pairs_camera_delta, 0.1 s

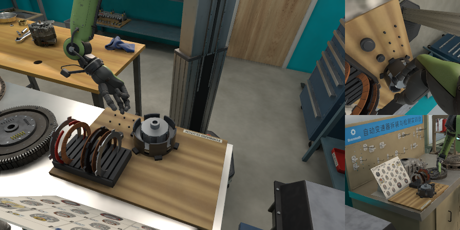R -175 -22 709, 43 84 -34, 44 13 89, 32, tips 15 23 125, 24 70 126, 7 71 125, -10 40 66. Base. Camera 617, 7 -75 -66

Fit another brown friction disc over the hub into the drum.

position x=-11 y=+8 z=-15 rotation rx=+9.5 ry=+10.0 rz=+3.4 grip=-19 thumb thumb_x=+0 thumb_y=+11 thumb_z=+0 index index_x=+0 index_y=-9 index_z=+0 middle middle_x=+0 middle_y=-12 middle_z=+0 ring ring_x=+0 ring_y=+0 ring_z=+0 | base forward=+0 left=+0 turn_left=+0.0
